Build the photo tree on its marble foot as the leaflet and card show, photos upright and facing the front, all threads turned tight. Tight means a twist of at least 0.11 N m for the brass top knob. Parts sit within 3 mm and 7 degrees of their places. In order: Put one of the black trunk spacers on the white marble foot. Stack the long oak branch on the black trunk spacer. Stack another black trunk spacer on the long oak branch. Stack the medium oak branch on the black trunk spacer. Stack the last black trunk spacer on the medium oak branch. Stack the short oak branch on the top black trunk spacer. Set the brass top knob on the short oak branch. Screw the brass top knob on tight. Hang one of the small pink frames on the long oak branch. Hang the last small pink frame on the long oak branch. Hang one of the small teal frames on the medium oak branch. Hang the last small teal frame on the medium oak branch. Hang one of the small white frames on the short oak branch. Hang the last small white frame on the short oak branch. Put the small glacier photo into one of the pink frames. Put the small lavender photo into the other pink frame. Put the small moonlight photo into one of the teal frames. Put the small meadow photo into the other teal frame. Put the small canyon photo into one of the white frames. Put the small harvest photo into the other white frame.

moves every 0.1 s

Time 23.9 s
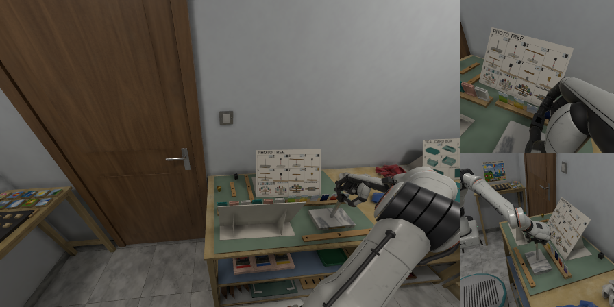C533 R639650382459591495491501600009t525544654i525586656m509564589r485561579l469559573e592565295

R499500499
R499500499501500500500
hold
R499501499502501501500
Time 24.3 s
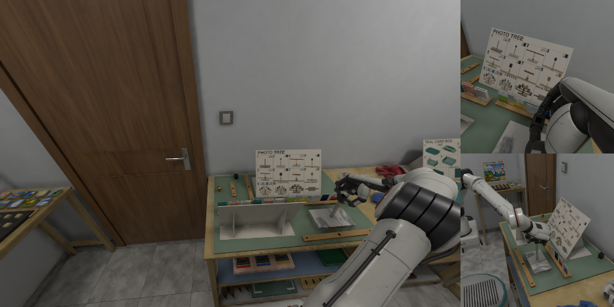C533 R639651382459591496491500600009t525544654i525586656m509564589r485561579l469559573e592565295

hold
R499501499
R499501499501499500500
R499501499502499500500
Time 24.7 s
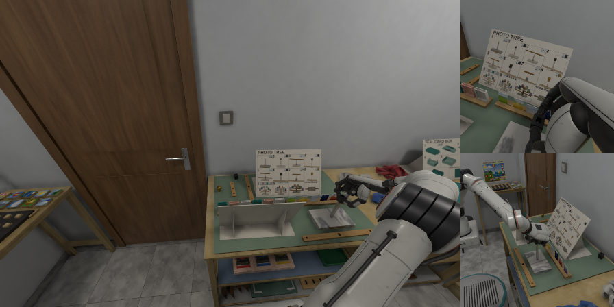C533 R639652382458591498491498600009t525544654i525586656m509564589r485561579l469559573e592565295

R499501499502500501500
R499500500502501501500
R499501500502500500500
R499501499
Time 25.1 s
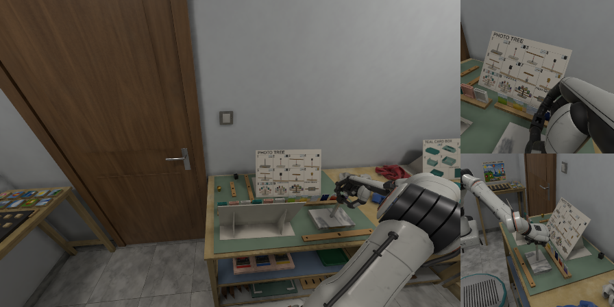C533 R639652382457590501491495599009t525544654i525585656m509564589r485561579l469559573e593565295

R499501499501500500500
R499501499501500501500
R499501499501500501500
R499501500502500500500
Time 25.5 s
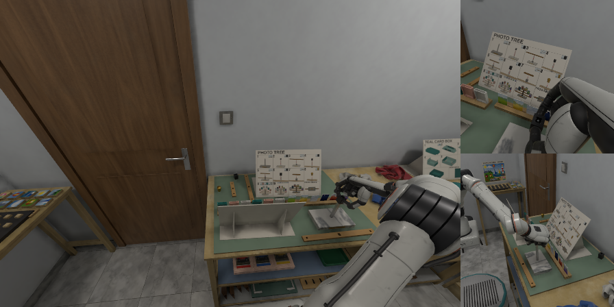C533 R639653382456590502491493599009t525544654i525585656m509564589r485561579l469559573e593566294

R499501500
R499501499501500500500
hold
R499502500501500500500
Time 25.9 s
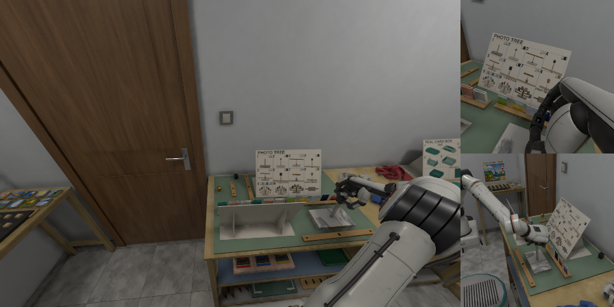C533 R639653382456590503491492599009t525544654i525585656m509564589r485561579l469559573e593566294

hold
R499501499
hold
hold
R499499499
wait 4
R499508499t500513495
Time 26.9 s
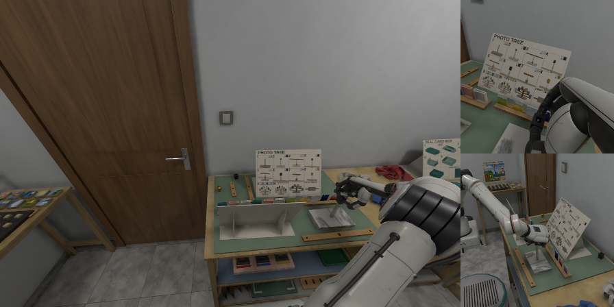C533 R639653381456590504491492599009t525544654i525586656m509564589r485561579l469559573e593565294

R499518499
R499531499
R499540499
R499542499
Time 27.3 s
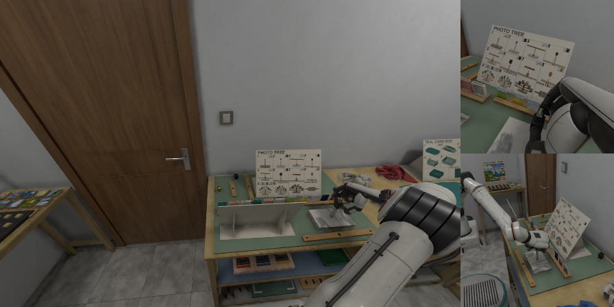C533 R639665382456590503491492599009t524544654i525586657m509564589r485561579l469559573e596569296

R499540499
R499533498
R500528498
R500520499
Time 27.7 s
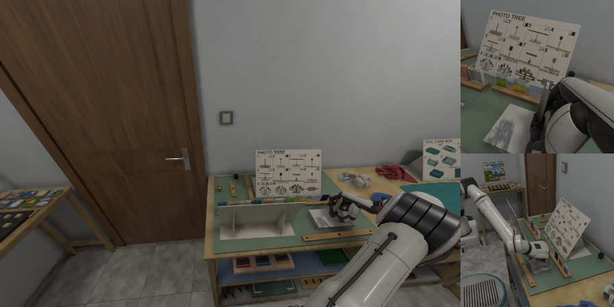C533 R639680381456590504491492599009t524544654i525586657m509564589r485561579l469559573e600576298

R500514499
R499506499
R499503499
hold
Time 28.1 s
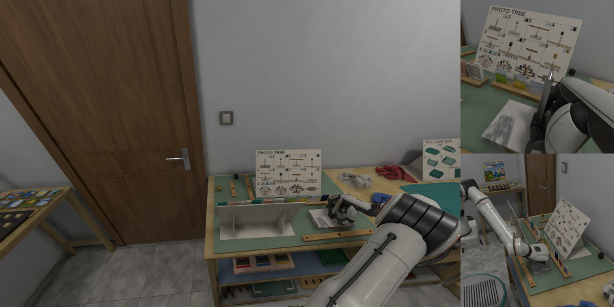C533 R639683382456590504491491599009t525544654i525586656m509564589r485561579l469559573e601577299

hold
Rt500506498i502493497
R499502499t499500500i500499500l500500501
Rt500499500i500501500l500500501
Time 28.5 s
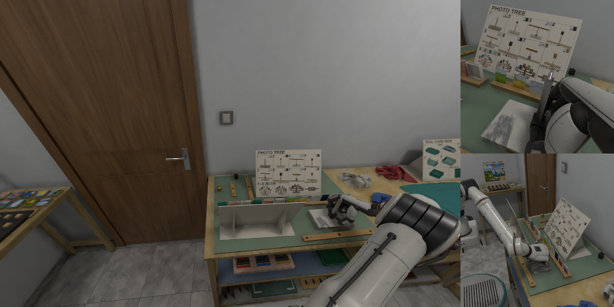C533 R639684382457590504491492599010t525544654i525587657m509564589r485561579l469559573e601577299

R499501498t500498500i499501500l501500500
R501497499t500498500i500502500l501500500
R503492500t500497500i500502500
R506487500t499492500i499510499m500499506r500498505l501498503
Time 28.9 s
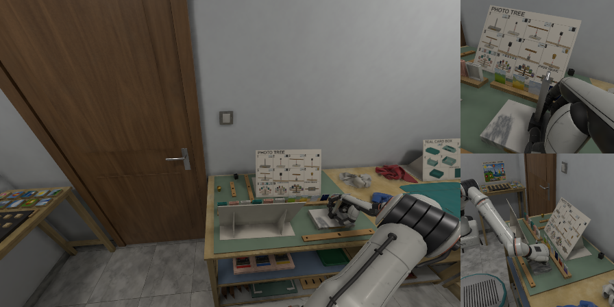C533 R640682382456590504491491599015t525541654i525590657m509564590r485561580l469559573e601577299

R507484500t499494500i499509499m500499508l500499505
R504490500t499497501i499506500m500500508r501497509l501497507
Rm500500508l500499505
Rm500499507r500500505
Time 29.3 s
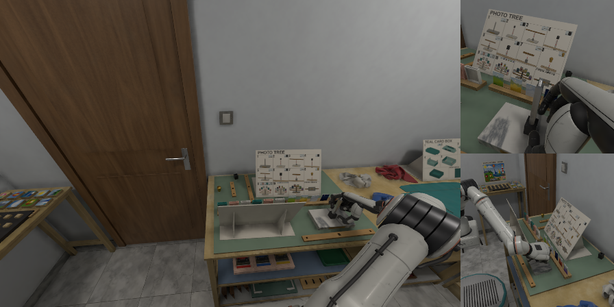C533 R642679382456590504491491599023t524536655i524598657m509563601r486557589l469556580e601577298

R499499499m500499506r500500503l501500502
R499497499r500500503l501500502
R500488499500499499500r500500503l501500502
R502477500r500500503l500500502
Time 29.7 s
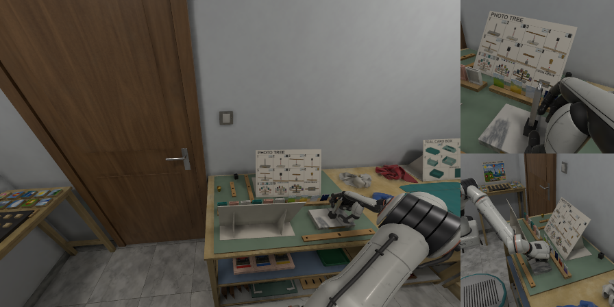C533 R643676382457590504490491599022t524536655i524598657m509562605r486558593l469557583e601576298

R502467500499497497500l500499502
R500460500499495496500t500497500i500502500
R498453501499494495500t498492507i498507507l501499501
R496449500499493495500t496489515i498513517
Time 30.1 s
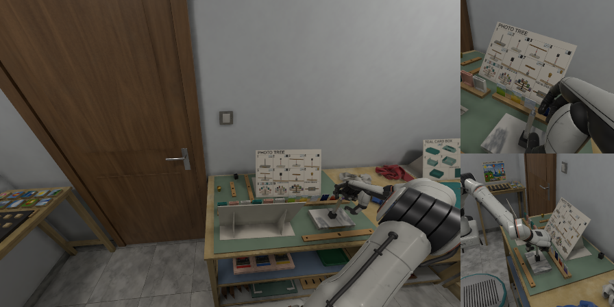C533 R643657382463593500483493598031t523531659i522603662m509562605r486557594l470555585e596570296

R491454495499493495500t498486519i498514519
R484460489499493494500t502491513
R474473481499493494500t501496506
R465484475499492494500t500498502
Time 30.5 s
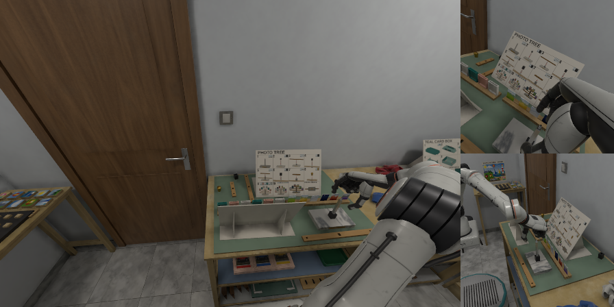C533 R635643376473596496472496596047t522520676i521615678m509562605r486557594l470555585e587559292

R460493471499491494500t500499500
R456497468499491493500t501498500
R456501468499491493500t499499500
R457504468499490494500
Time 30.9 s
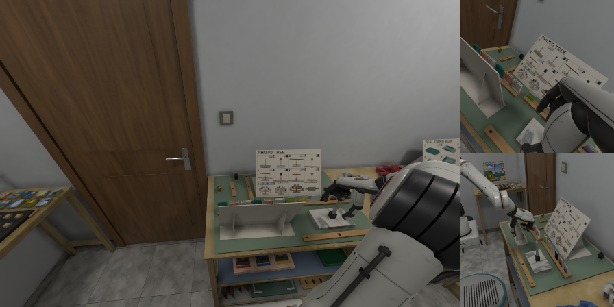C533 R618643362485599493460500592049t522518676i521615678m509562605r486557594l470555585e570546282

R460513470499490494500t499500500
R463524472500491494500
R467534476500492494500
R472540480500492494500
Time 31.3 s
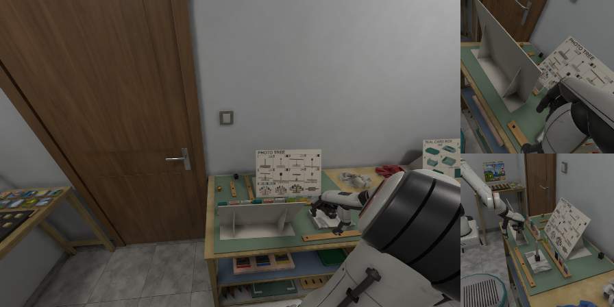C533 R604655351497600493449505586049t521518676i521615678m509562605r486557594l470555585e557541274

R477542483501493495500
R480539485501494496500
R485533488501495497500
R488530491501496498500
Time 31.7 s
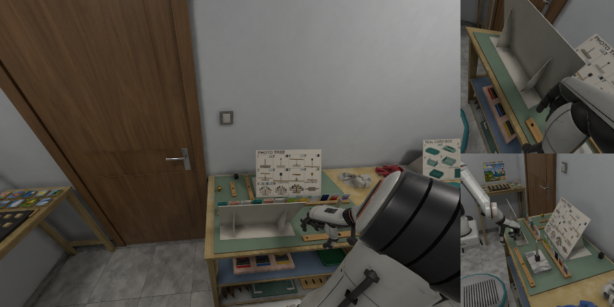C533 R596672345503600494442507581049t521518676i521615678m509562605r486557594l470555585e556540274

R493524495
R496518497500500499500
R498510498
hold
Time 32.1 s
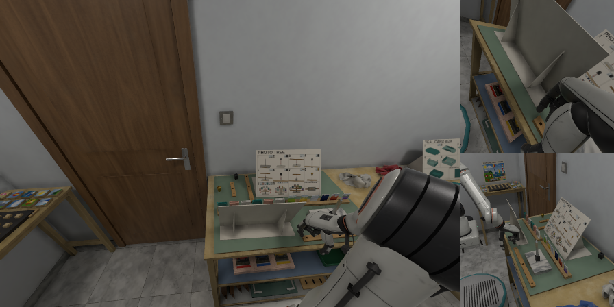C533 R595679344504600494441507581049t521518676i521615678m509562605r486557594l470555585e559541276

hold
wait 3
R500500500
R500500501
hold
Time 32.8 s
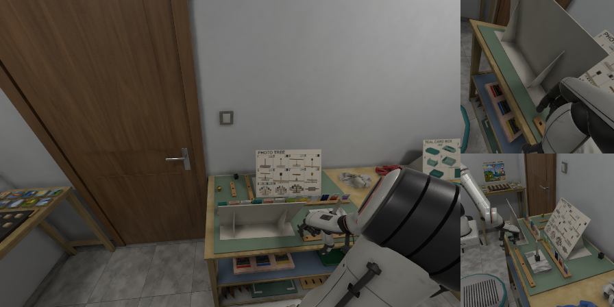C533 R595679344504600494441507581049t521518676i521615678m509562605r486557594l470555585e559541276

hold
hold
R500501499
R500503499
R500505499
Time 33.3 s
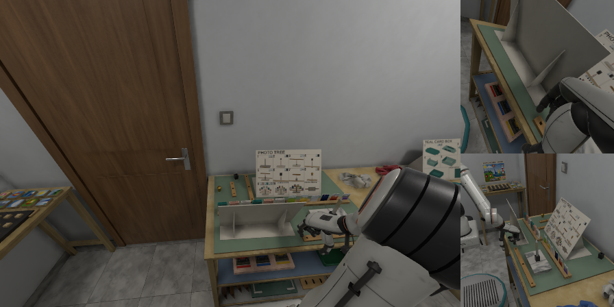C533 R595680344504600494441507581049t521518676i521615678m509562605r486557594l470555585e559542276

R500505500500499500500
R500505500
R500505499
R499505499
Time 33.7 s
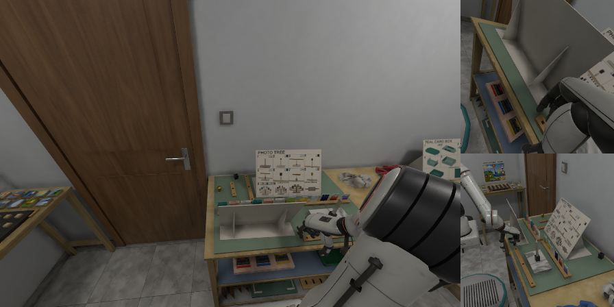C533 R595682344504600494441507580049t521518676i521615678m509562605r486557594l470555585e561542278

R499505500
R500505500
R500505500
R500505500
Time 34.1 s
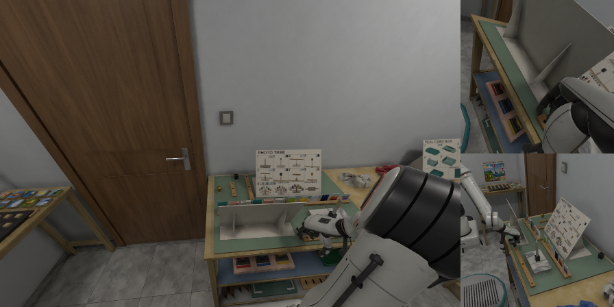C533 R595685344504600494441507580049t521518676i521615678m509562605r486557594l470555585e562543279

R499505499
R499505499
hold
R500499499
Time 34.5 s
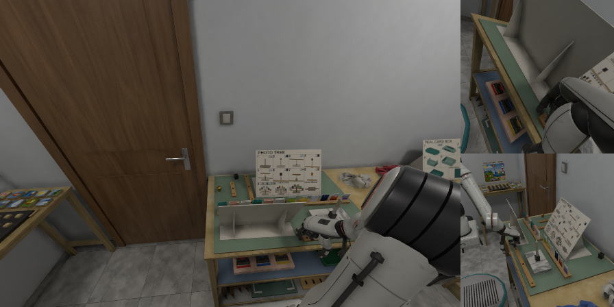C533 R595686344504600495441507580049t521518676i521615678m509562605r486557594l470555585e563543280

hold
hold
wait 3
R505499501
R511498502
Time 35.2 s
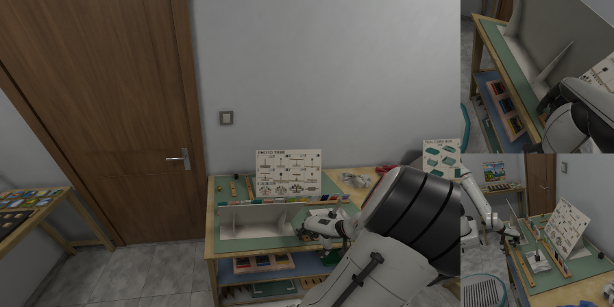C533 R596686344504600494441507580049t521518676i521615678m509562605r486557594l470555585e564543280

R515498502500501500500
R518499501
R522500502
R526500503
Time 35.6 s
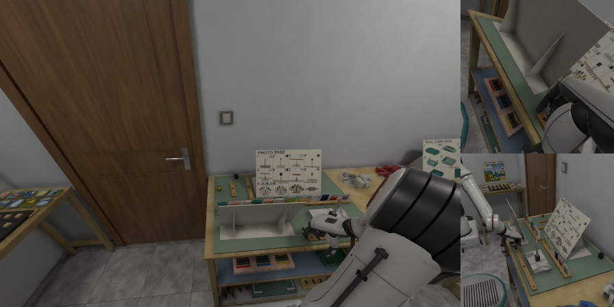C533 R604685345504600494441507581049t521518676i521615678m509562605r486557594l470555585e568545281

R529500502
R532500503
R532500503
R529500503
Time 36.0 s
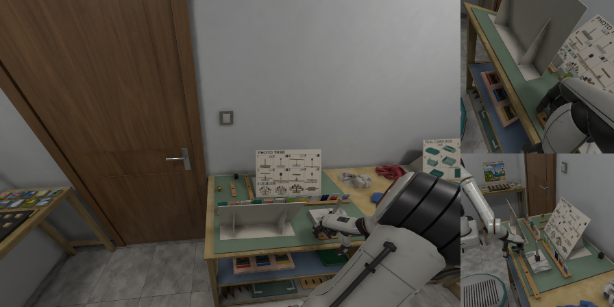C533 R618685346504600494441507581049t521518676i521615678m509562605r486557594l470555585e576550284

R526499502
R524499502i500499501
R521499502
R517500501
